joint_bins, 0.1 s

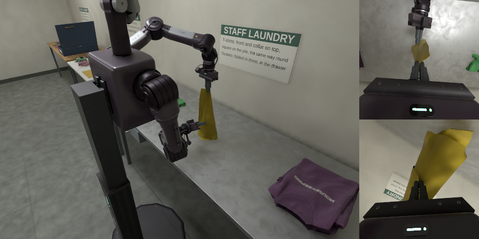R joints 10 0 -72 66 71 -9 -12, 513 18 967, 99 -6 -10, -1 82 -57, 2. L joints 116 6 -119 75 -71 32 158, 547 28 1185, 0 0 -100, 1 100 0, 2. Torso joints 902. Base. Camera -244 -774 1693, 49 69 -54, 80 -60 -4

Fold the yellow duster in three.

126 142 128 152 119 117 125 7 130 130 127 132 129 128 120 9 128 128 128 128
